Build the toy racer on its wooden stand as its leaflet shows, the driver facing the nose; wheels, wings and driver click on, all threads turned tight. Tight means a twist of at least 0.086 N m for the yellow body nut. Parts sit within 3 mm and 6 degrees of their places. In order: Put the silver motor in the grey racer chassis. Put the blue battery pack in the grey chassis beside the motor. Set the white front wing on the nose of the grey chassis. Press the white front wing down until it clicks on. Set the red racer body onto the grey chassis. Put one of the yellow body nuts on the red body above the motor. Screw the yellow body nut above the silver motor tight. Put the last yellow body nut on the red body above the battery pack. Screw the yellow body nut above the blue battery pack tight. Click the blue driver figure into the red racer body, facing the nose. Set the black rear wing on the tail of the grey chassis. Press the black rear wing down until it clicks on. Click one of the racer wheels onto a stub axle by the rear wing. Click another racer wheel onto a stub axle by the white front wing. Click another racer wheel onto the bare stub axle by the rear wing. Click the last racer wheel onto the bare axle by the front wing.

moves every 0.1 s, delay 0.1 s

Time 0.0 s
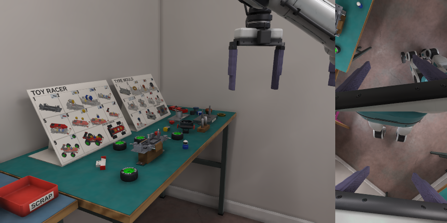C514 R648526449500600500401500485128e720472468 L567528440500600500599500515128e540469370

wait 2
L499501500
L498502500501499499500
L497503499501499498500e497507495
L496504499501499497500e497507493
L495506500502499496500e496511492
L495508500502499495500e495514492
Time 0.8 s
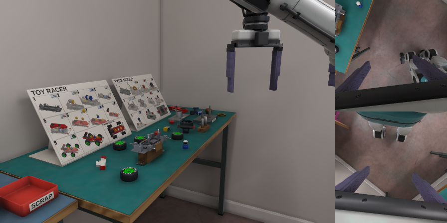C514 R648526449500600500401500485128e720472468 L565530440503600501599497516128e538472369

L495509501502499494500e495516493
L496511502502499494500e494519493
L498513502503500494500e494521494
L500515504503501493500e494522497
L502516505503502492500e494525500
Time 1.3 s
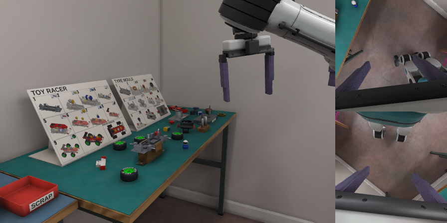C514 R648526449500600500401500485128e720472468 L563535440515599506597485517128e535482365

L506518507503504492500e494526502
L510518510503505493500e494526507
L513518512503506493500e494527511
L517518513503508493500e494527515
L521518515503510494500
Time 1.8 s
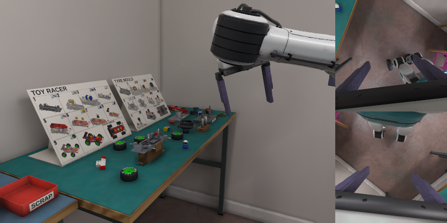C514 R648526449500600500401500485128e720472468 L567545445530595510595469508128e532497367

L523517516503511495500
Re500500500 L525515517503512496500e498518525
L527513517503513498500e499513528
L529512518503515500500e500508533
L527512516503515501500e502503533
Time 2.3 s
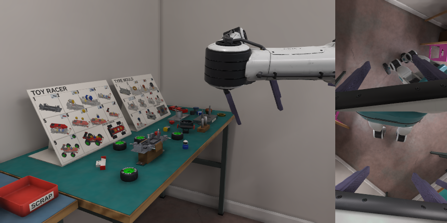C514 R648526449500600500401500485128e720472468 L580554454540591507591461486128e530508380

L524509514503514503500e503497531
L522508512503514504500e504493530
L519507511502514505500e505491529
L514506511502513507500e506489529
Re500499500 L510505510503513508500e507485525
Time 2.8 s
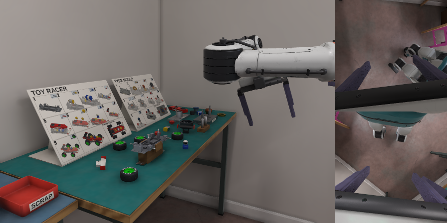C514 R648526449500600500401500485128e719472468 L593559462535594500585468459128e532506397

L507505509503512509500e508482522
L503504508502510510500e509480521
L499502507502509509500e509480517
L496501507502508509500e508481513
L495501506502507509500e508482511
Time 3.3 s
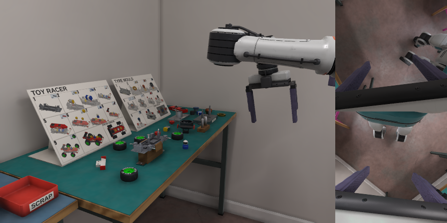C514 R648526449500600500401500485128e720471468 L596561467518598498578484440128e537496410

L494500506502506508500e507482508
L493499505501504507500e506485506
L493498504501503506500e505489505
L494499503501503505500e504490503
L496499502501502503500e503493502
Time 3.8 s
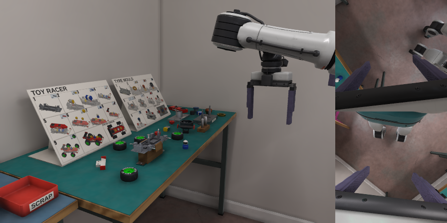C514 R648526449500600500401500485128e720472468 L593561470503600500573497432128e541488414

L498499501500501502500e502497502
Le501498501
hold
hold
B501500501
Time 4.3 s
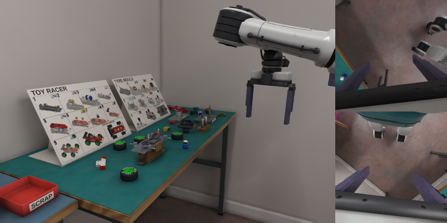C514 R648526449500600500401500485128e720472468 L592561470500600500572500430128e542486415

B507500509
B518500523
L499501501 B530501540
R498501502 L498502501 B540502553
B547503562
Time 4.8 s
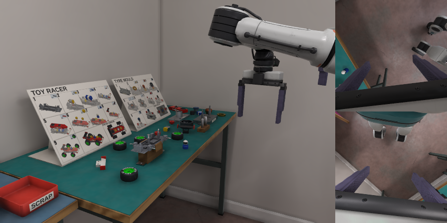C514 R640526456500600500403500476128e712471478 L582561472500600500578500437128e538486413

B550503566
B549503565
B545503560
B538502551
B528501538
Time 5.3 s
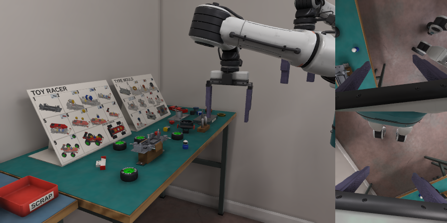C514 R614526472500600500412500453128e679471510 L554561474500600500590500457128e526486405

B516500522
R502499499 B506500507
L502499500 B506500500
B515500500
L499501502 B526500501
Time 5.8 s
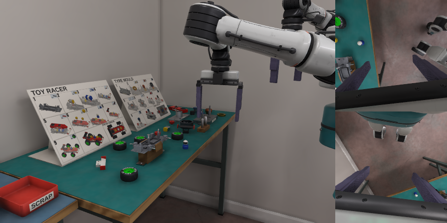C514 R607526476500600500414500448128e666471520 L547560474500600500593500462128e522486404

B536500502
B544500503
B551500504
B556500504
B561500503
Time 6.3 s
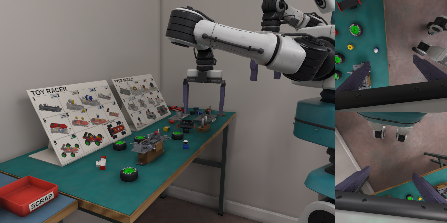C514 R594526495500600500415500447128e655471538 L534561493500600500593500463128e511486420

B565501504
B567501504
B567500504
B566500504
B564500504
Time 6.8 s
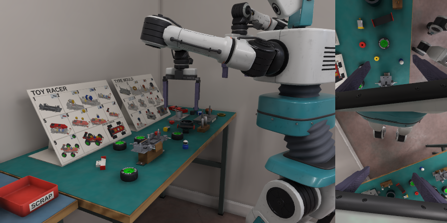C514 R574526526500600500416500446128e634471568 L514561523500600500594500465128e492486449

B560500504
B556500503
B550500503
B543500503
B534500502
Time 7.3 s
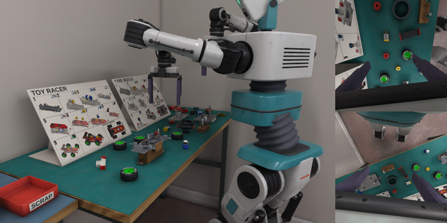C514 R556526552500600500416500445128e615471596 L496561548500600500594500466128e475486474

B526500501
B517500501
B508500501
hold
hold
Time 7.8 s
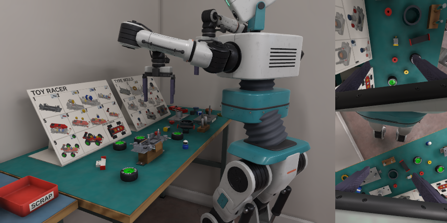C514 R550526560500600499417500445128e607472607 L490561556500600500594500467128e468486484

hold
hold
hold
R500504500e500504500 L500504500e500504500
R500512500e500512500 L500512500e500512500
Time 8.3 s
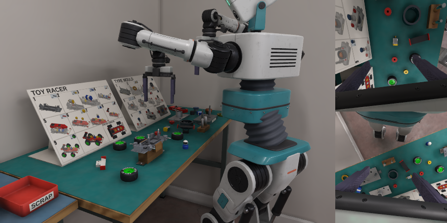C514 R550526560500600500417500445128e608471606 L490561556500600500594500466128e468486484

R500519500e500519500 L500520500e500519500
R500523500e500522501 L500523500e500522500
R500524500e500522501 L500523500e500522500
R500521500e500521500 L500521500e500521500
R500514500e500517499 L500515500e500518500
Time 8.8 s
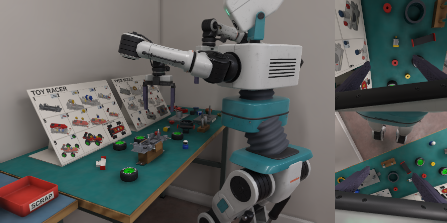C514 R550538560500600500417500445128e607481607 L490573556500600500594500467128e468496484

hold
hold
R500500500
hold
R500501500
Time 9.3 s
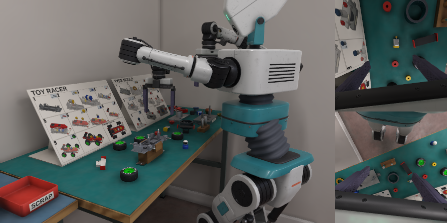C514 R550540560500600500417500445128e608486607 L490575556500600500594500466128e468500484

L502503501500500500460
L510513507500500500460
L519523513500500500460
L522526515
L520523514
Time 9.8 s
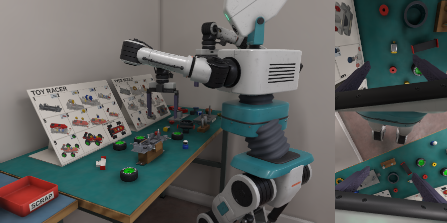C514 R550540560500600500417500445128e607486607 L496582559500600499594500467118e468501489

L511514508501501499460
L503504502501501499460
L500500500500500500474
hold
hold
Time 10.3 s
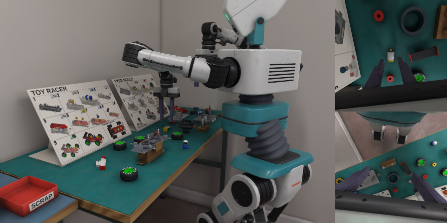C514 R550540560500600500417500445128e607486607 L500587562500600499594500466041e469503496

hold
L500501500501501500500
L500507501501508500500
L500515501500514500500e500504503
L499520501500511500500e500505504
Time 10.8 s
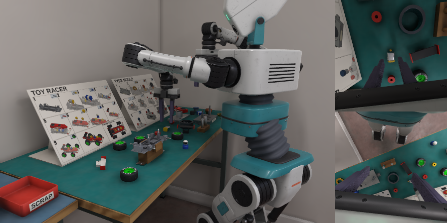C514 R550540560500600500417500445128e607486607 L500589562500600500591500458041e469504496

L500520501
L500516500
L500512500
L500507500
hold
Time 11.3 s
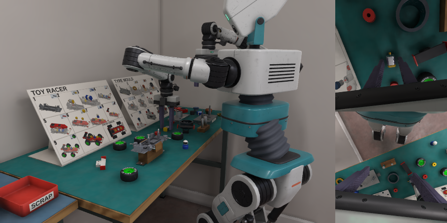C514 R550540560500600500417500445128e608486607 L500598563500600500588500452041e469507498

hold
L500499500500500500460
hold
L500500500
hold
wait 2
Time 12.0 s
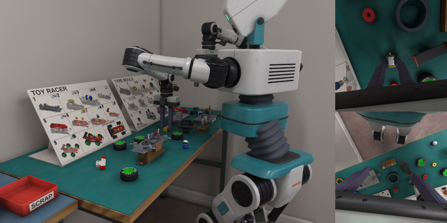C514 R550540560500600500417500445128e607486607 L500598563500600500588500452024e469507498

hold
hold
R501505510501511501460 L501484500500499500500
R501511521501522502460 L502468501500497500500
R502514528501529502460 L509458505500488500500
R502516531502533502460 L515454509499479499500e508476508
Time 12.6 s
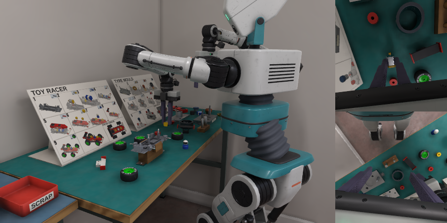C514 R550543566498600501407499464102e610486608 L501589563500600501590500457023e469505497

R502516533502535503460 L518452510499475499500e510474511
R503516534502536503460 L518454510500475500500e511475511
R503516533502535503461 L516459510500477500500e511477510
R502517532502535503500 L513467508500481500500e510481508
R502516533502535504500 L507481505500489500500
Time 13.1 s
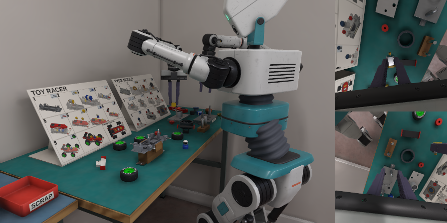C514 R552552584496600506405494531036e620488614 L510564569500600501600500500023e474492502

R502516533501535504500
R502516533501535504500e514503505 L501500500
R502516533502535505500e512502504 L500501500
R502516533502535506500e511504504
R503517533501535506500e510506504
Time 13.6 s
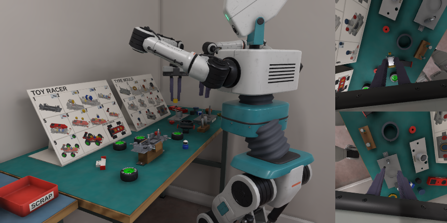C514 R553562602494599512446486583036e628490617 L511561569500600500600500506023e475489503

R503516533501535506500
R502516533501535506500
R502516532500534507500
R502516532500534508500
R503516533501535508500
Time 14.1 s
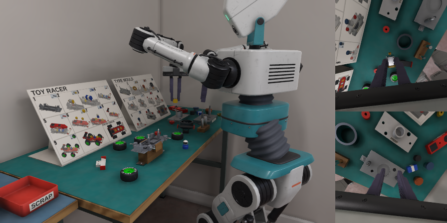C514 R554571621492598517512484598036e632494619 L511561569500600500600500506023e475489503

R503516533501535508500
R502516533500534509500e504508503
R502516533500534509500e502506502
R502516533500534509500
R503516532500533509500
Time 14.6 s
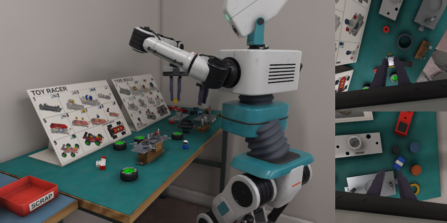C514 R555580639490597523572491569036e635499621 L511561569500600500600500506023e475489503

R503514529501530508500
R502511523501524506500
R500506512500513504500
R500502504500504501500
hold
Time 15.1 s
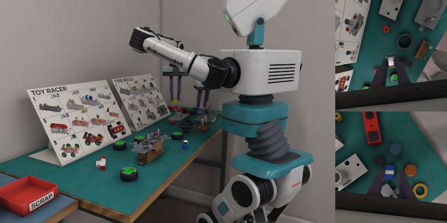C514 R556586651490596527594500533036e635504622 L511561569500600500600500506023e475489503

hold
hold
hold
R498509498500495500500
R497518497501492500500
R498521498501494500500
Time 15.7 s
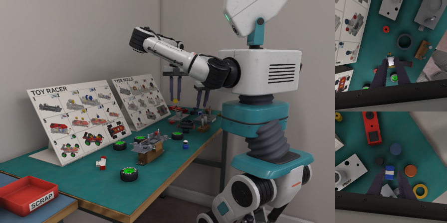C514 R556587651490596527593500536036e635505622 L511561569500600500600500506023e475489503

R500518499
R500515499
R500511500
R500506500
hold
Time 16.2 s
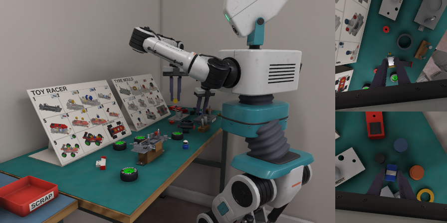C514 R555596650488596527591499541036e634509623 L511561569500600500600500506023e475489503

hold
hold
R500500500499500500463
hold
hold
hold
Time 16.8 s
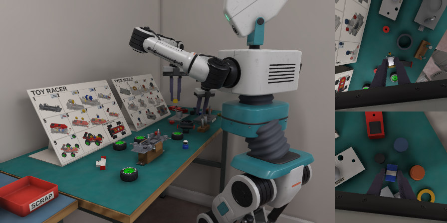C514 R555597650488596526591500541036e634510623 L511561569500600500600500506023e475489503

hold
hold
hold
hold
R499485500
R498471497500497500500
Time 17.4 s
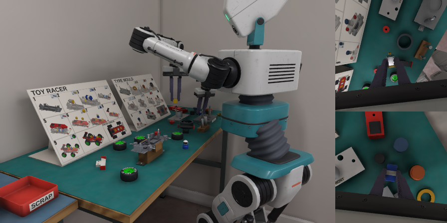C514 R555597650489596526591500541029e634510623 L511561569500600500600500506023e475489503

R491470485499485500500
R483478473498473498500e498490498
R479485468498468497500e493493498
R478488466498466498500e491495498
R479489466498466499500
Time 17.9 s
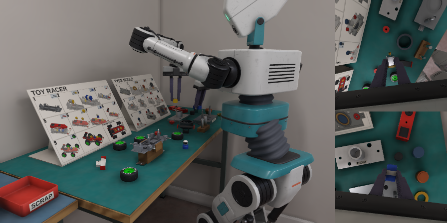C514 R548584638482597518567499574029e634504622 L511561569500600500600500506023e475489503

R478489466498466500500
R479490466499466500500
R479489467500466501500
R479489467500466502500
R480489468499467503500
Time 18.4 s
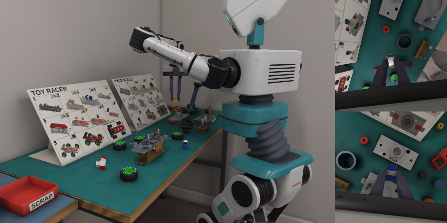C514 R536577619475597502508500600029e628504621 L511561569500600500600500506023e475489503

R482491471499471503500
R486492476500476503500
R492496486500486502500
hold
hold
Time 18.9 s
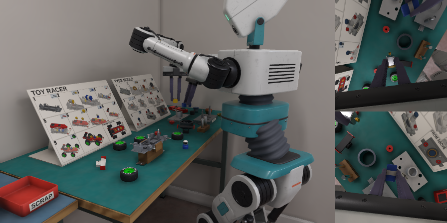C514 R529574607472596490466500594029e622506620 L511561569500600500600500506023e475489503

hold
B499500503
B499500511
B500500522
B501500533
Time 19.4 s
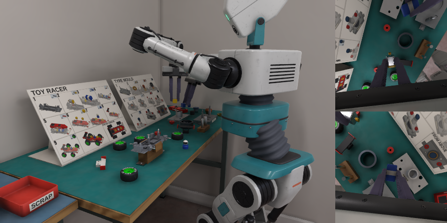C514 R527574606472595489465500593029e621506620 L510561567500600500600500508023e476489501

L499500499 B500500544
R499499499 B500500553
B500500561
B500500567
B500500572
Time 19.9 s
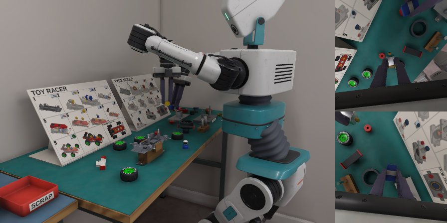C514 R508574589475596484447500585029e599506622 L498561548500600500596500528023e478489479

B500500575
L500500499 B500500577
B500500576
R500500500500499501500 B500500573
B500500569
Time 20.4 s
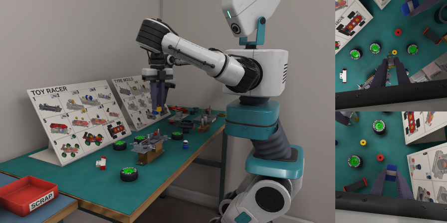C514 R486574559481596478425500566029e565506616 L490561516500600501584500554023e490489444

R500500500500500500500 B500500563
B500500556
L500500501 B500500547
R500499501 B500500537
B500500526
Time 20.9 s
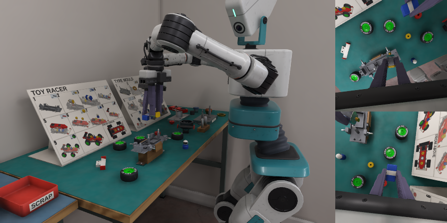C514 R477574532486596474412500547029e540506605 L489561492500600500570500571023e506489420

B500500515
R501500502 L500500501
hold
hold
R500500499
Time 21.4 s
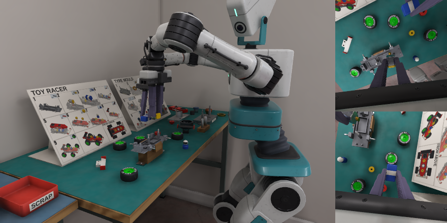C514 R476574528487596474410500544029e535506602 L490561488500600500568500574023e510489416

L500499500
hold
hold
L500500500
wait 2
L498501495500488500500
L496502490500476500500
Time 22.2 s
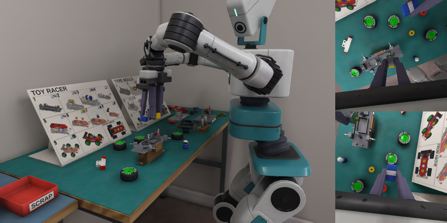C514 R476574528487596474410500544029e535506602 L490561488500600500567500574023e510489416

L494502487500468500500
L494502486500464500500e506497491
L494503486500463500500e507496491
L494503485500463500500e507497491
L493503485500462500500e506499490
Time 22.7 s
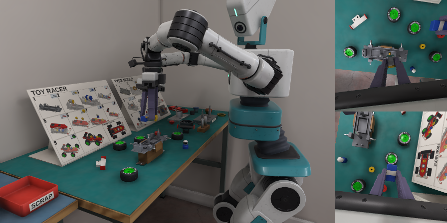C514 R476574528487596474410500544029e535506602 L487563482500600500514500599023e513488411

L493503485500462500500e506499491
L493503485500462500500e506498491
L494502485500463500500e506499492
L494502485500463500500e506499492
L494505486500463500500e505500493
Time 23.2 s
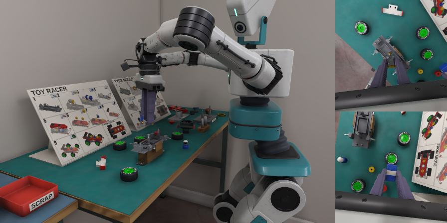C514 R476574528487596474410500544029e535506602 L483564473500600500445500583023e517488406

L494515488500468500500e502503494
L496527491500476500500e499508496
L498533495500487500500e496510499
L499532499
L500520500
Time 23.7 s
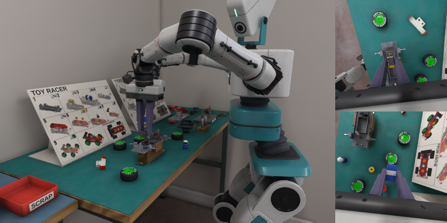C514 R476574528487596474410500544029e535506602 L481575467500600500411500545023e517490404

L501506500
hold
hold
L500501501503500498500
L501503501506500497500
